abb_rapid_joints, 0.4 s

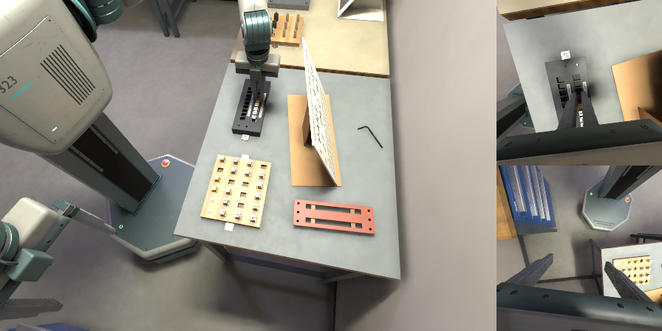R joints 101 57 -77 138 -69 101 -97, 393 -260 1074, 0 0 -100, 0 100 0, 128. L joints 83 75 -100 129 78 -78 -19, 425 391 846, 0 0 -100, 97 26 0, 12. Torso joints 687. Base. Camera 701 -162 1540, -24 38 -89, 89 44 -5
T_ROB_R: MoveAbsJ [101.3,57.5,-76.5,138.0,-68.6,100.5,-96.8], vmax, fine, tool0;
T_ROB_R: g_MoveTo 128.0;
T_ROB_L: MoveAbsJ [83.1,75.0,-99.8,129.5,77.8,-78.1,-19.2], vmax, fine, tool0;
T_ROB_L: g_MoveTo 11.9;
Set_torso [687.3];
Set_base [0.0,0.0,0.0];

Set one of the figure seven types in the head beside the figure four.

T_ROB_L: MoveAbsJ [83.4,75.2,-99.5,129.5,78.4,-78.6,-19.4], vmax, fine, tool0;
T_ROB_L: g_MoveTo 22.0;
